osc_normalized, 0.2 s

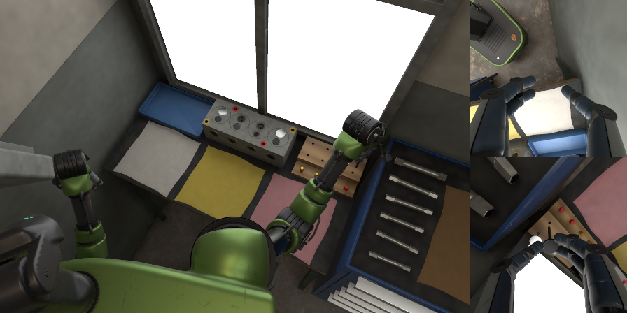R 457 -626 196, 0 0 -100, -37 93 0, 17, tips 0 -16 145, 12 17 146, -12 19 147. L 469 268 164, 0 0 -100, 76 64 0, 40, tips 0 29 146, 12 -28 147, -12 -28 147. Base. Camera -28 -263 1247, 44 4 -90, -6 -100 -7

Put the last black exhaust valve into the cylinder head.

[0.050, 0.114, 0.091, 0.000, 0.000, 0.000, 0.96, 0.000, 0.000, 0.000, 0.000, 0.000, 0.000, 0.000, 0.000, 0.000, 0.000, 0.000, 0.000, 0.000, 0.000, 0.000, 0.37, 0.000, 0.000, 0.000, 0.000, 0.000, 0.000, 0.000, 0.000, 0.000, 0.000, 0.000, 0.000]
